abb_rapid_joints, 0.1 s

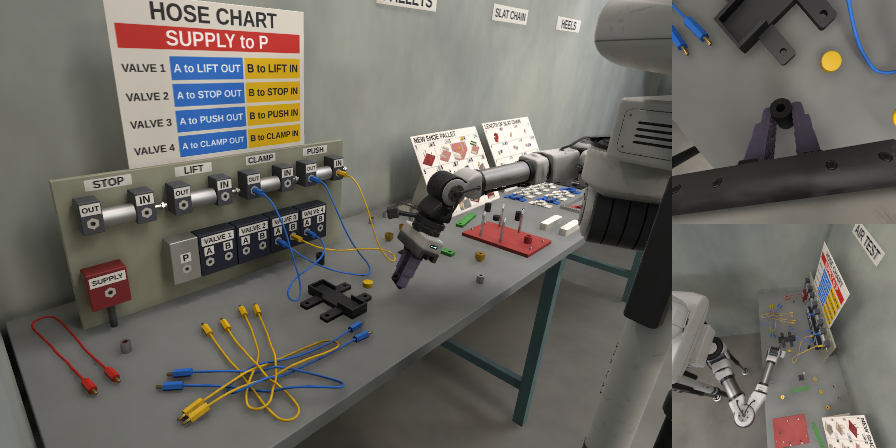R joints 60 92 -98 138 -96 59 6, 583 135 48, 11 39 -92, 96 -29 -1, 19. Torso joints 611. Base. Camera -50 710 504, 79 -50 -36, -53 -85 2
MoveAbsJ [59.9,92.2,-98.2,137.9,-96.2,59.2,5.8], vmax, fine, tool0;
g_MoveTo 19.4;
Set_torso [610.9];
Set_base [0.0,0.0,0.0];

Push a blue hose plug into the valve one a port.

MoveAbsJ [72.8,84.5,-101.7,141.4,-99.1,47.9,-4.3], vmax, fine, tool0;
g_MoveTo 0.0;
